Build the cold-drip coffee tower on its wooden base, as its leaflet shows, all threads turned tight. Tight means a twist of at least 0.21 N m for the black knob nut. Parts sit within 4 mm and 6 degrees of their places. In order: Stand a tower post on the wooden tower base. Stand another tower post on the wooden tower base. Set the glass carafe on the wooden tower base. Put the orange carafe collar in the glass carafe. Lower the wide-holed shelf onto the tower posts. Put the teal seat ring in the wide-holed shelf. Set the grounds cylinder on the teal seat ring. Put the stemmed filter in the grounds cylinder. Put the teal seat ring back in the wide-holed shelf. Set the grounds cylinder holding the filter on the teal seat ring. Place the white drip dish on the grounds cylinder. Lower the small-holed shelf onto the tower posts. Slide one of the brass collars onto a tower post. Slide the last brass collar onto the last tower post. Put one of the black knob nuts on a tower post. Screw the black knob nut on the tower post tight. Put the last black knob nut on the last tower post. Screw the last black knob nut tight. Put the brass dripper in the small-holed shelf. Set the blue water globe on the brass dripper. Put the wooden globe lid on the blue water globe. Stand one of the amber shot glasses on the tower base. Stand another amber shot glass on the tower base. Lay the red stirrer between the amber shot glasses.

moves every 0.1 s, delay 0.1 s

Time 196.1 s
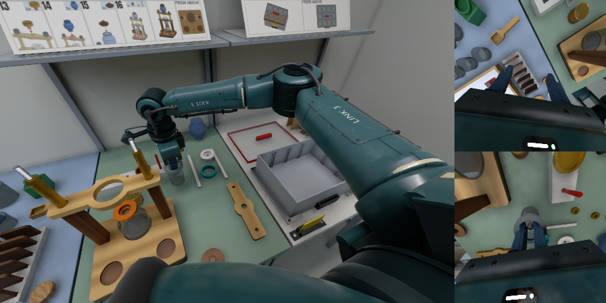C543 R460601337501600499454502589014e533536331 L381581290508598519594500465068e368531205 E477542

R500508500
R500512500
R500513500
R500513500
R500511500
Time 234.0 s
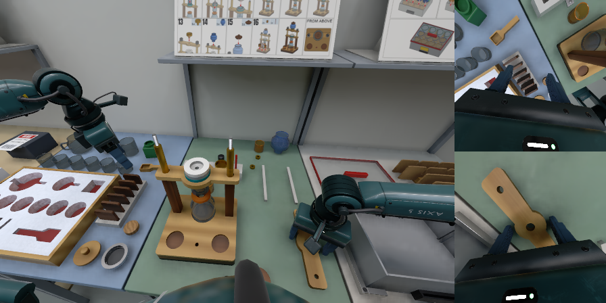C539 R556625299501600499412502548076e620548271 L426582340516598513565500424068e374533272 E506539

R500500500500501500473
hold
hold
hold
hold
hold
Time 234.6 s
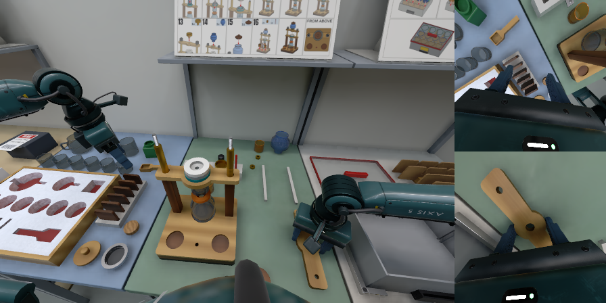C539 R556625299501600499413502549060e620548271 L426582340516598513565500424068e374533272 E506539

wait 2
R500494500
R500486500500501500500
R499475500500505500500e502487498
R500465500500510500500e504482497
R500455500500514500500e504479494
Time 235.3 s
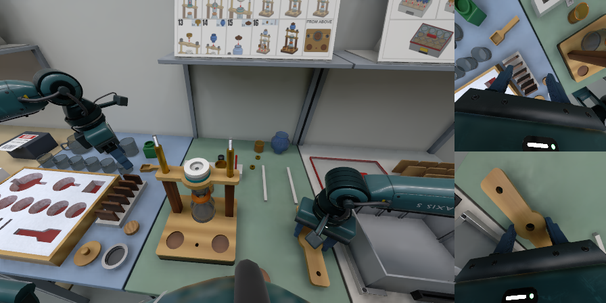C539 R556615299501600499417501555060e621543270 L426583340516598513565500424068e374533272 E506539

R499450500500515500500e504479494
R498447502500516500500e500478497
R497448502500516500500e499477498
R495449503500516500500
R493451505500516500500
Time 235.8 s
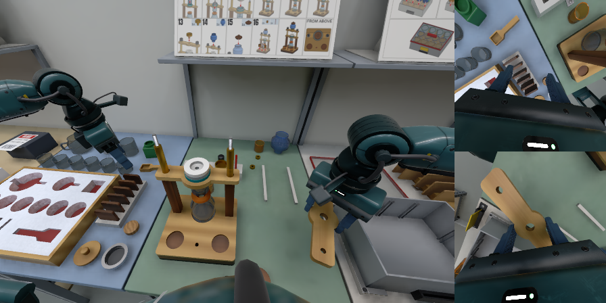C539 R554584300500600500439501579060e622531268 L426582340516598513565500424068e374533272 E506539

R488457508500515501500
R482463510500514501500
R475464512500514500500
R469462512500516500500e472472521
R466462511501517500500e469470519
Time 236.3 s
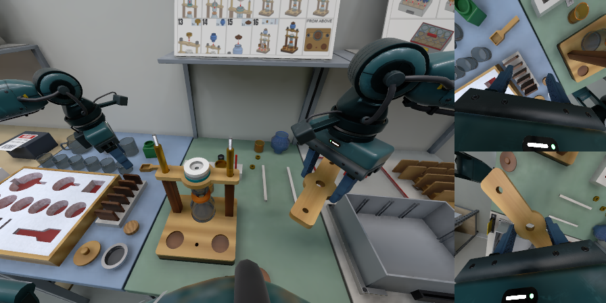C539 R542563305500600500464500593060e612519276 L426582340516598513565500424068e374533272 E506539

R465463510501517500500e467472517
R462466510500517500500e464474517
R459469510500517501500e461475515
R457472510501517501500e459476513
R455475510501517500500e456479511
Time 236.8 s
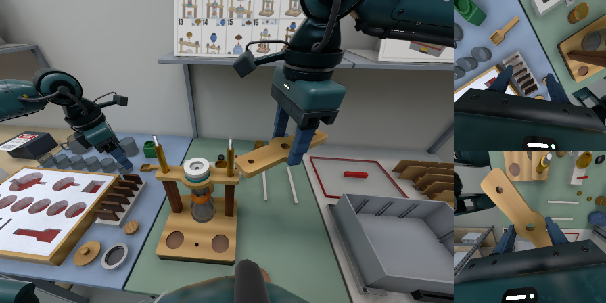C539 R520546311500600500495500600060e591505285 L426583340516598513565500424068e374533272 E506539

R453479510500517500500e453481510
R452482510500517501500e452484507
R451484509501518501500
R451488509501518500500
R453495509500517500500
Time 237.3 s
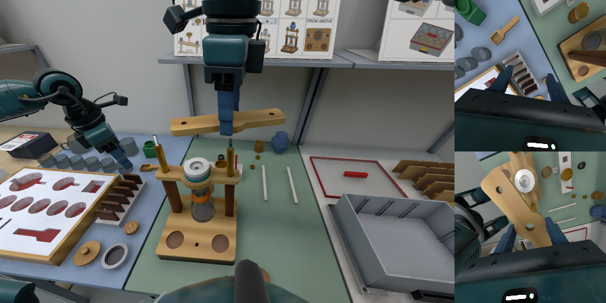C539 R494537316501600500528500596060e564497289 L426582340516598513565500424068e374533272 E506539

R459503508500515501500
R472511506501512501500
R484516503501509501500
R494515502500505500500
R498512501500502500500
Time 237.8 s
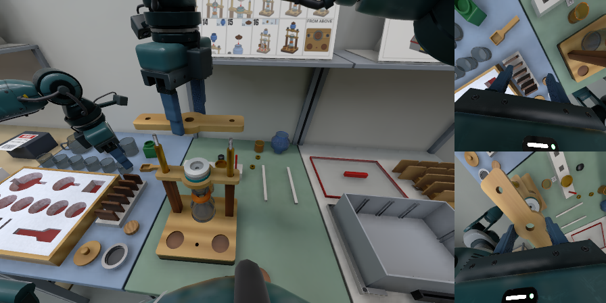C539 R483543318500600500544500590060e551498290 L426582340516598513565500424068e374533272 E506539

R500507500
hold
hold
R500501500
hold
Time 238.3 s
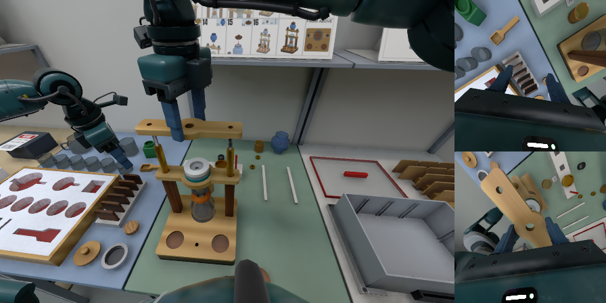C539 R483545318500600500544500590060e551499290 L426582340516598513565500424068e374533272 E506539

R500500500
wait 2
R500501500
R500503501
R501505502499501500500
R501505502
R500504501499500501500
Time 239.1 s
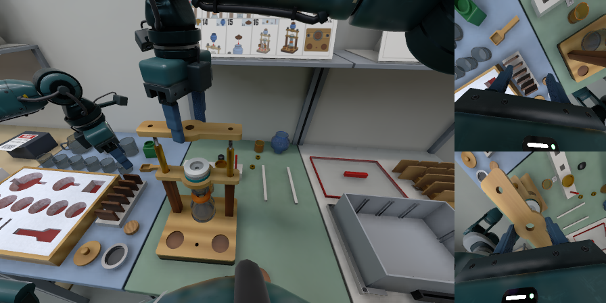C539 R483547319500600499545501589060e552500291 L426582340516598513565500424068e374533272 E506539

R500502500
R500502500500500500500
R500504500
R500506500
R500505500
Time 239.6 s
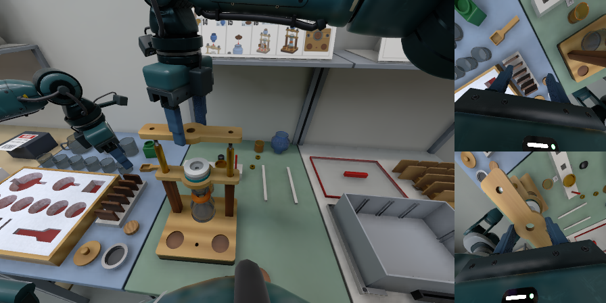C539 R483549319500600499545501589060e552501292 L426582340516598513565500424068e374533272 E506539

R500504500
R500505500
R500505500
R500505500
R500505500
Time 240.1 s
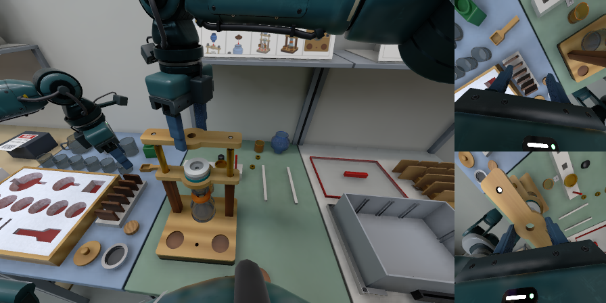C539 R483551319500600499545501589060e552502292 L426582340516598513565500424068e374533272 E506539

R500506500
R500505500
R500505500
R500505500
R501505500
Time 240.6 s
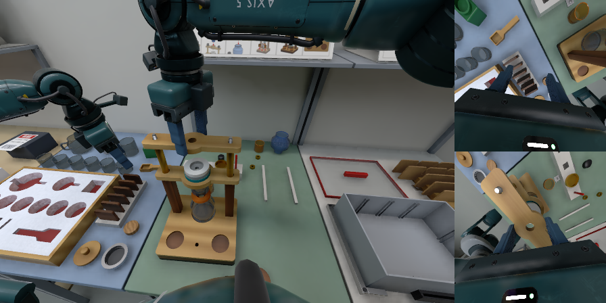C539 R483555319500600499545501589060e553503293 L426582340516598513565500424068e374533272 E506539

R501503500
R500502499
hold
R500500500
hold
hold
